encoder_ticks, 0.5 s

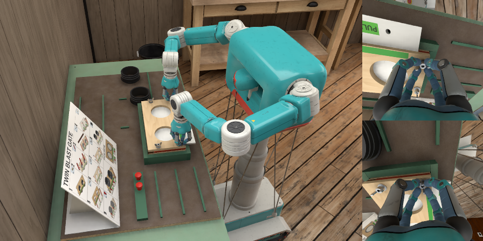R joints 53 53 -50 119 -105 100 131, 388 -222 103, 0 0 -100, -48 88 0, 14, tips 0 -14 123, 13 0 123, 0 14 123, -13 0 123. L joints 82 34 -78 95 -94 84 -147, 438 77 103, -1 0 -100, -72 70 1, 14, tips 0 14 124, 13 0 124, 0 -13 123, -13 0 124. Torso joints 480. Base. Camera 798 1040 1135, -26 -70 -67, -94 33 2
2649,2650,1484,3405,856,3191,3541,14,0,-14,123,13,0,123,0,14,123,-13,0,123,2977,2435,1165,3134,979,3003,378,14,0,14,124,13,0,124,0,-13,123,-13,0,124,480,0,0,2048

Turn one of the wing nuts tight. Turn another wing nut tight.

2719,2690,1433,3414,918,3153,3155,12,0,-13,123,13,0,123,0,13,122,-13,0,123,2989,2443,1186,3142,997,3023,790,11,0,14,123,13,0,123,0,-13,122,-13,0,124,480,0,0,2048
